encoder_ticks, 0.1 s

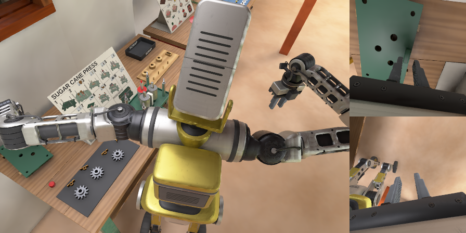R joints 131 77 -113 123 -73 100 20, 331 -320 307, 1 0 -100, 43 -90 0, 30. L joints 86 113 -116 67 -75 63 14, 103 715 75, 0 0 -100, 90 -44 0, 24. Torso joints 455. Base. Camera -333 17 975, 61 7 -79, 17 -98 5
3541,2926,766,3449,1214,3184,2274,30,3027,3333,724,2807,1189,2766,2205,24,455,0,0,2048

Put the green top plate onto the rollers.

3541,2926,766,3449,1214,3184,2274,30,3038,3318,687,2787,1209,2745,2199,24,455,0,0,2048
